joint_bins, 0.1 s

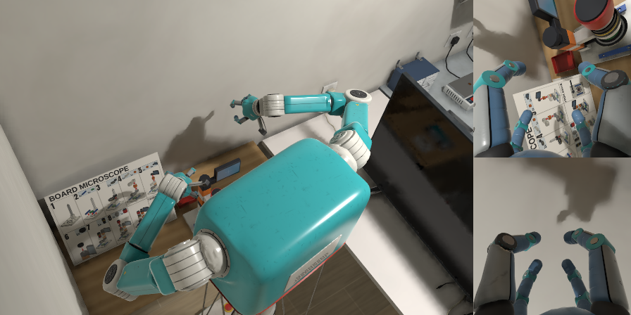R joints 37 63 -43 129 31 -78 30, 488 -285 1171, 71 0 -70, 56 60 57, 44, tips 0 -29 123, 29 0 123, 0 29 123, -29 0 123. L joints 28 25 -46 121 29 -79 81, 396 36 1083, 41 -47 -78, -91 -30 -30, 89, tips 0 51 123, 51 0 123, 0 -51 123, -51 0 123. Torso joints 672. Base. Camera -352 557 2414, 43 -44 -79, -64 -77 8

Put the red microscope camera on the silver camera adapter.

128 128 128 128 128 128 128 88 128 128 128 128 128 128 128 128 128 128 128 128 123 131 136 118 134 141 127 181 128 128 128 128 128 128 128 128 128 128 128 128 128 128 128 128
